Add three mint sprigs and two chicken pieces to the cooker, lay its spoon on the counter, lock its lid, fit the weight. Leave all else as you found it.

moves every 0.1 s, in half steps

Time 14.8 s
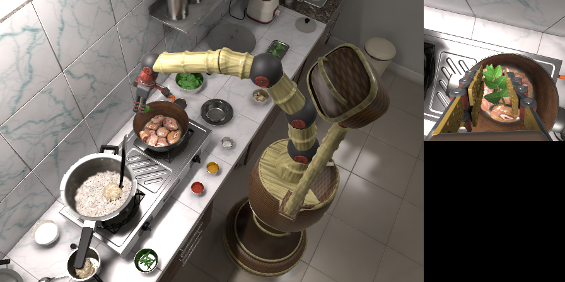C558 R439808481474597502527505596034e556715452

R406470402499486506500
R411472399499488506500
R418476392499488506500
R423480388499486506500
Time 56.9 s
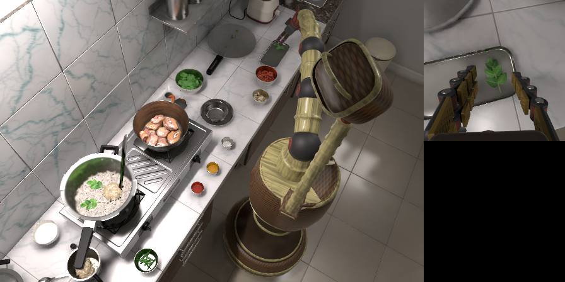C558 R626875664483593532567487573054e625779542

R500564510497514524500
R495552511498510518500
R491542509500506510500
R489532505
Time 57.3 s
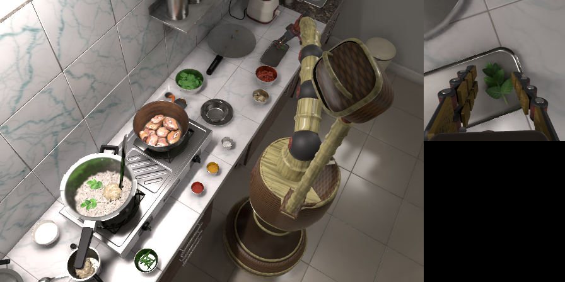C558 R625889667472590532575500566054e628793545

R492516503
hold
R501496494501500502500
R501496494501500502479
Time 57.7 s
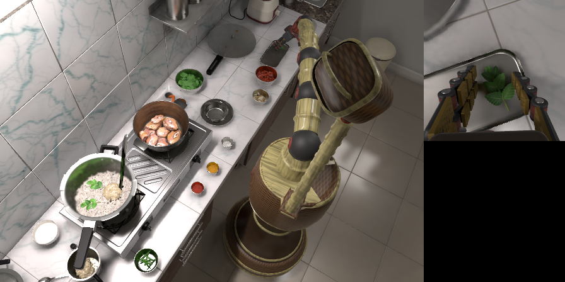C558 R624891668471590533575500566054e628797546

R501496494
hold
hold
hold
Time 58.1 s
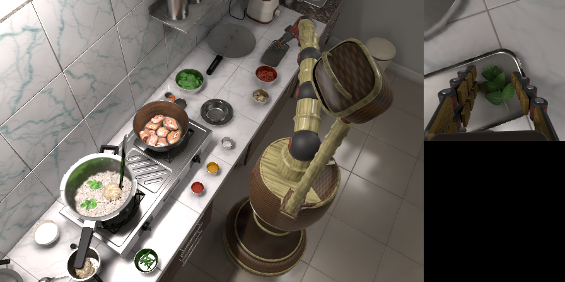C558 R624891668471590533575500566052e628797546

hold
hold
hold
hold
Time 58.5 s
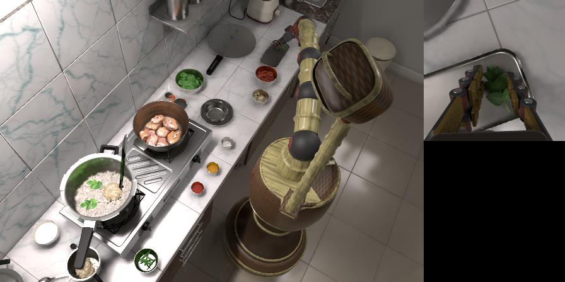C558 R624891668471590533575500566034e628797546

hold
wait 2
R500494493
hold
R500494493
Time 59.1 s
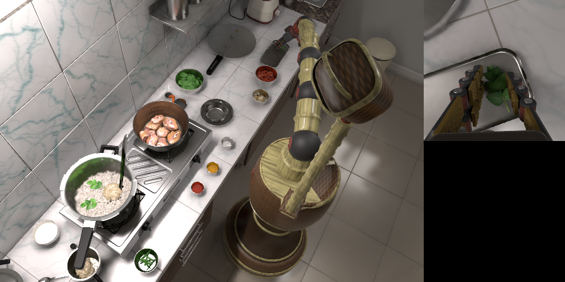C558 R624891668471590533575500566034e628796546

hold
hold
hold
R500462493
R495430489
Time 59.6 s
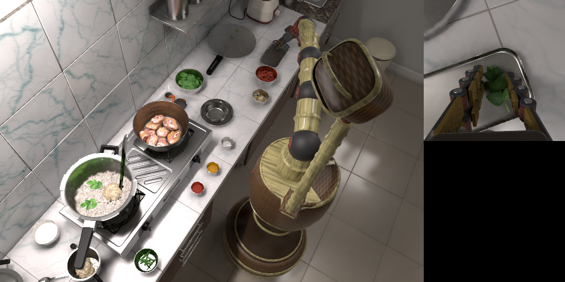C558 R624890667471590533575500566034e628794545

R486404480
R478406466
R471404462
R465410458
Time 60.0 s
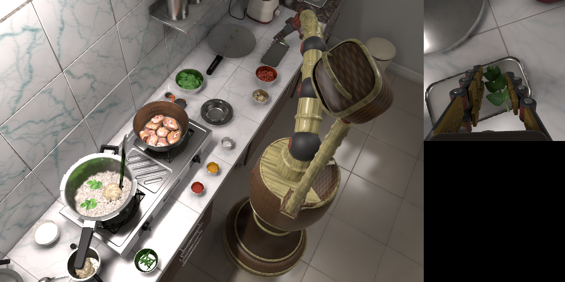C558 R620870662471590534575499566034e625773540

R467426460
R476440466
R488466479
hold
